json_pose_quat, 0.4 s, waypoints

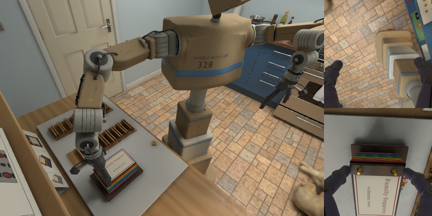R 336 -618 114, 0 -1 -100, -90 -44 0, 91, tips 0 -56 146, 0 52 147. L 322 217 266, -3 -1 -100, 0 -100 1, 126, tips 0 72 146, 0 -71 147. Base. Camera 733 -525 786, -69 27 -67, 33 94 4
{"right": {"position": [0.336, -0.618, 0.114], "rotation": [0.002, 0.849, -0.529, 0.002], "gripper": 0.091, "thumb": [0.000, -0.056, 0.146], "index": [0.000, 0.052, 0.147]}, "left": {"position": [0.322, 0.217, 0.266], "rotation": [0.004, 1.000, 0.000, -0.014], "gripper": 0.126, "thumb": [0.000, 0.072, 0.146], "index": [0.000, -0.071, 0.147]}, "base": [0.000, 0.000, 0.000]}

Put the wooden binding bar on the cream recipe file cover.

{"right": {"position": [0.336, -0.619, 0.115], "gripper": 0.093, "thumb": [0.000, -0.058, 0.146], "index": [0.000, 0.054, 0.147]}, "left": {"position": [0.321, 0.217, 0.266]}, "base": [0.000, 0.000, 0.001]}
